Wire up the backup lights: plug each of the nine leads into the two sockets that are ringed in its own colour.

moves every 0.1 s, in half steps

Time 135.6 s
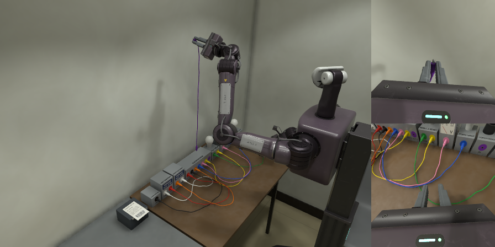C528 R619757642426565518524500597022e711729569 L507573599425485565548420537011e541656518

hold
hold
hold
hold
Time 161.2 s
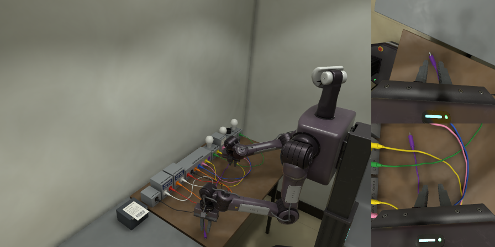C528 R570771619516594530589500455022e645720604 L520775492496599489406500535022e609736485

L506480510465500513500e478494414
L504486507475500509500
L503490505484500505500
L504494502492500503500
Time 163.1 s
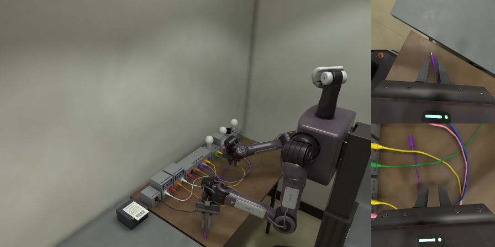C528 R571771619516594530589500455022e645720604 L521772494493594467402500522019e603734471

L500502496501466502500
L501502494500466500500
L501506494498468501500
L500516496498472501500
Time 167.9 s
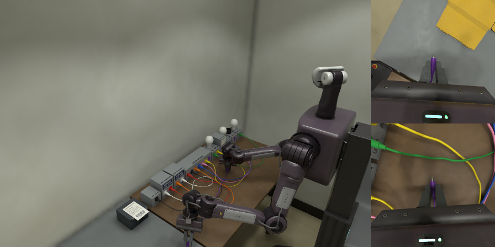C528 R563783623508594533597500475010e643724592 L499768465492594467402499522011e590732468

R502492499 L502484522497506502500
R502478499 L503468546493514504500
R503462501500498500500 L503450574490524506500e489498509
R506452506500494500500 L503438598487530509500e480498513
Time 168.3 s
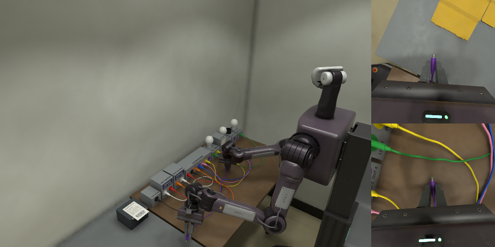C528 R563779622508594533597500476010e643723595 L499762475485592464405498532011e590732469

R513450525500486500500 L503434612486534511500
R519454545500480500500 L504434618489536512500
R524468560500474500500 L508438623491538513500
R527482568500470500500 L512446626493540512500
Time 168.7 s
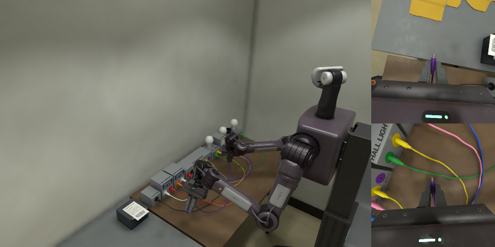C528 R566770629504594534599500488010e650723602 L500749498469587461416494554011e584731471

R531490570500470500500 L515454628496540512500e470494536
R533494569501470502500 L519460630499542510500
R534496571501470502500 L526470633501544509500
R534496568500470500500 L530478635505544508500
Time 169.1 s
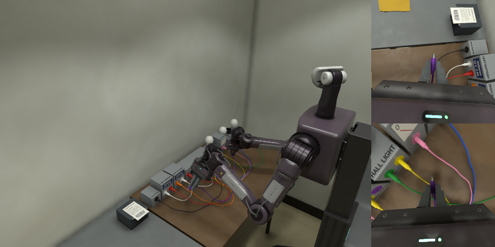C528 R573768647494594534599501514010e659727601 L504739530449582474442489581011e578729479

R538494566500470500500 L535490637508546505500
R539494565502470499500 L540500636508548502500
R539494565502470499500 L547510633509550499500e490496544
R538494563501468502500 L554522632509550496500e495496544
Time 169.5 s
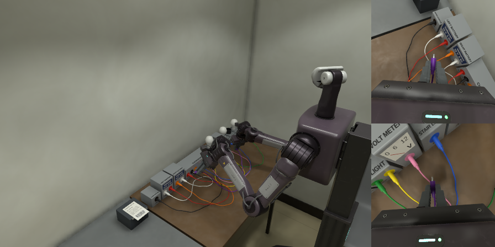C528 R581768660488594532594500534010e662730597 L511738557442581495470484594011e575728488

R542496561501468502500 L557532630511550491500
R543496563502470499500 L560540623510550489500
R543494563500470500500 L565548620509550487500
R542494561500470500500 L568552618506550484500
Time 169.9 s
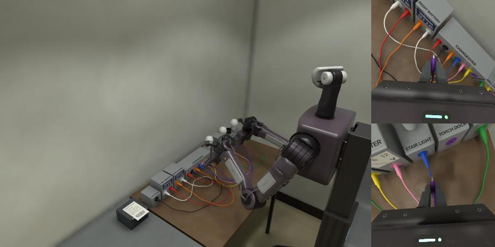C528 R590767675481594528583500556010e660731593 L525746585450584521506479598011e573726496

R540498562500470500500 L567552616506550484500e490482554
R535504563502472499500 L569550615506550484500e484474560
R519512556503476501500 L568552613504550483500e488468570
R507520548501482502500 L563554609501548483500
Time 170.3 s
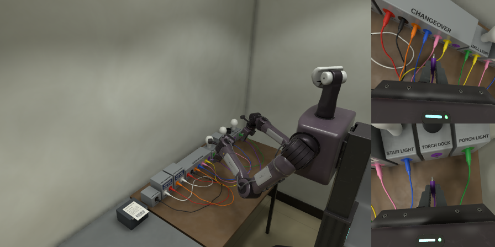C528 R598768690474594523567500575010e655727598 L542759615475588540543473586011e571722509

R497524535500490500500 L539560598500540486500
R489524524500496500500 L514564581502530489500
R487518513 L492552550503516493500
R491510504502500499500 L483534522
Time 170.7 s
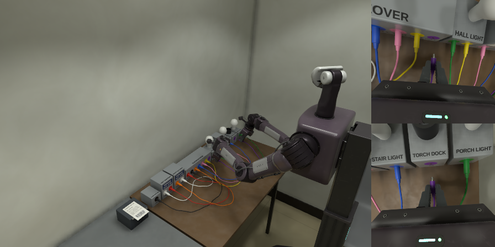C528 R596774697473594521563501578010e652724604 L546773633492590543559469574011e570712525

R497502499 L487516506
R501498497
hold
L501500497
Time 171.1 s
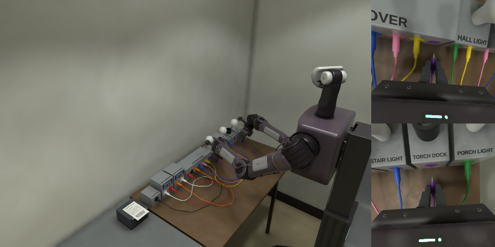C528 R595775697473594522563500578010e652724604 L545775634492589544559469574011e570711526

hold
hold
hold
R500496496 L500496493
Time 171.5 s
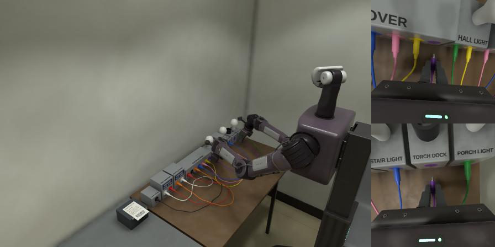C528 R595775697473594522563500578010e652724604 L545775634492589544559469574011e570711527

R498496494
L500498493
hold
hold
hold
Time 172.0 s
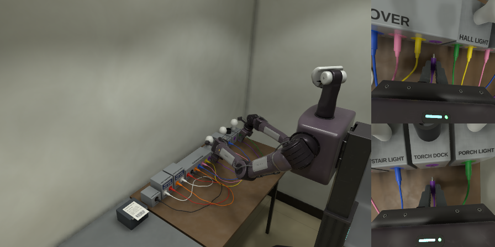C528 R595775697473594522563500578010e652724604 L545775634492590544559469574011e570711526

R493496504 L492496505501500502500
R487496513 L483494511
R484496515 L481496512
R484496512 L483498511
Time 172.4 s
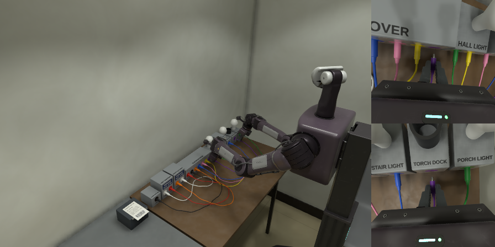C528 R593775699473594521563500578010e651721607 L541775636492589544559469574011e570708529

R485494510 L487496509501502502500
R488496508 L488494508
R487494509 L487496509
R480494513502500503500 L481492515501498502500
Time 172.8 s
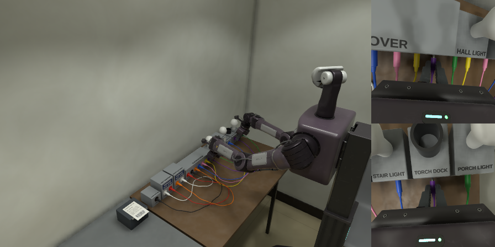C528 R590775701474594521563500578010e649718611 L539775638492590544560469574011e570703533

R474492519 L476490518505496504500
R471490521506500506500 L472490523
R472490523 L472488523
R479490516 L479488516
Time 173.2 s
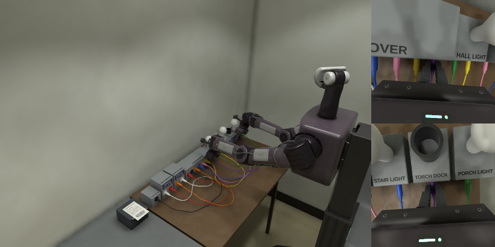C528 R589775702474594520563501578010e647715614 L538775639492590543560470574011e571697539

R489492509506500506500 L488490510
R497494502505500504500 L497494502505498504500
R502494499504500502500 L502494499504500502500
R502496496 L502496496503500501500
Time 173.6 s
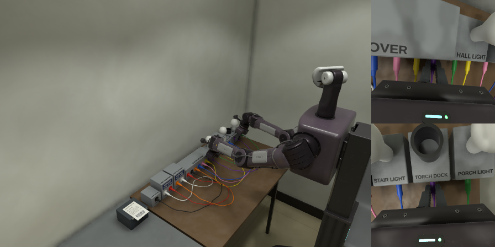C528 R589775702473594521563501578010e648717612 L538775639492590543560470574011e570701535

R502496496503500501500 L502496496
hold
hold
R499496498501500502512 L501496497501500502511
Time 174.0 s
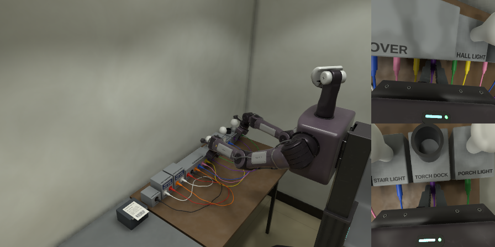C528 R589775702473594521563500578010e648718611 L538775639492590544560469574011e570702534

L499496498
hold
hold
L501496494
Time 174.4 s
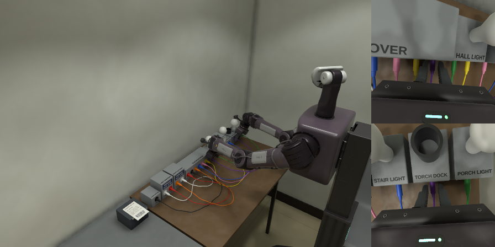C528 R589774703473594522563500578022e649718611 L537774640491589544560469574022e570702535

R503492493 L502492492
R507474488 L505476485
R512456485500500500506 L508458476503498501506e483514473
R522444479503500505500 L515444464505496504500e479528452
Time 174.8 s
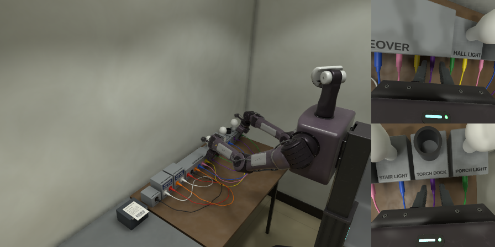C528 R590770701473594522563500578028e649719609 L538770637491589545560469574028e568705530

R532436472509500511500 L524438459508496509500
R538434466512500516508 L532436458511494514509
R545436462517498523500 L542434459516492521500
R546446464517500523504 L545442462517492523504
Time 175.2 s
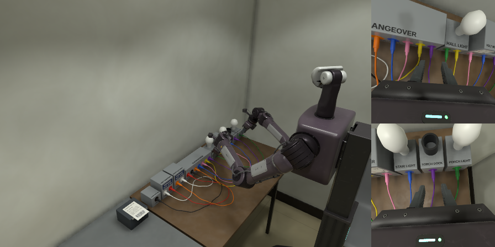C528 R598756695461587530562500578036e651727595 L545756629479583552560469574037e566716514

R537462472514500517500 L536458470514494517500
R521478482509500511500 L521474482509496511500
R507490493 L510490494
hold
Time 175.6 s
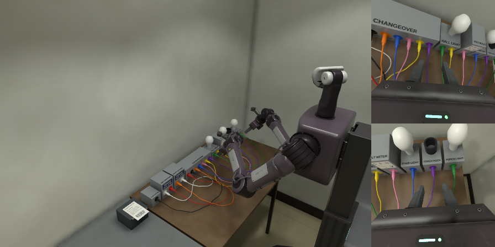C528 R604750690454581537563500578040e649728585 L550750624470577557560469574041e564718506

hold
L501498497
hold
hold
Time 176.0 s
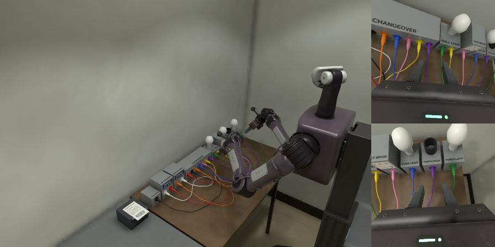C528 R604750691454581537563500578040e649728585 L550750624470577556560469574041e565718506

hold
hold
hold
hold
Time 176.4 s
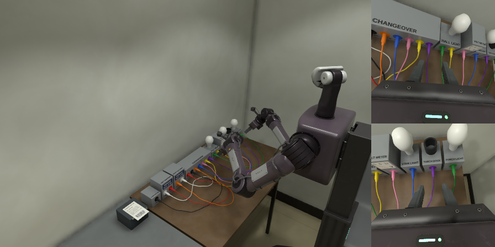C528 R604750691454581536563500578040e649728585 L550750624470577556560469574041e565718506

hold
hold
R501498497
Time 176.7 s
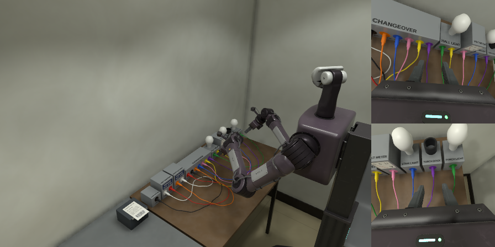C528 R604750691454581536563500578040e649728585 L550750624470577556560469574041e565718506

done
